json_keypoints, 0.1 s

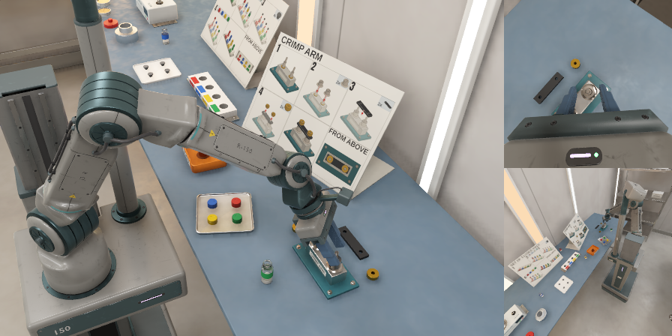R 334 502 90, 35 36 -86, 71 -70 -1, 42. Base. Camera 903 47 929, -69 32 -65, 41 91 0
{"arm": {"points": [291.9, 458.6, 194.1, 311.8, 523.8, 90.6, 356.0, 480.6, 90.3]}, "base": [0.0, 0.0, 0.000]}

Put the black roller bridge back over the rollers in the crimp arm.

{"arm": {"points": [275.3, 484.5, 222.4, 299.4, 547.1, 118.1, 339.3, 499.9, 117.4]}}
